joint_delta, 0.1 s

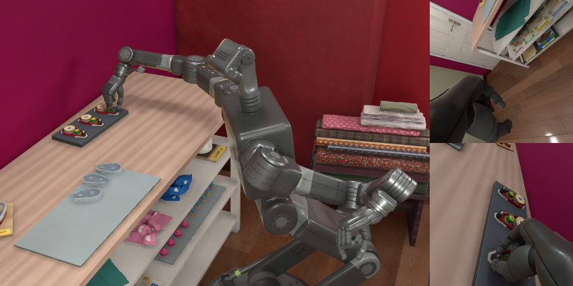R joints 96 76 -83 47 121 -78 -70, 482 -627 865, 0 0 -100, 79 61 0, 2, tips 16 34 125, 16 59 126, 6 45 66, -10 41 59, -22 41 54. L joints -51 -6 130 117 118 -110 -85, -121 463 921, 11 40 -91, -97 26 0, 12, tips 15 -27 124, 16 -65 126, 7 -44 74, -10 -40 66, -21 -39 59. Torso joints 183. Base. Camera 401 1533 1941, -13 -85 -51, -99 16 -1

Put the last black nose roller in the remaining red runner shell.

R494499500498504504496498t501507498i501493498m500500500r500500500l500500500 Lt500500500i500500500m500500499r500500500l501500499 B500500500
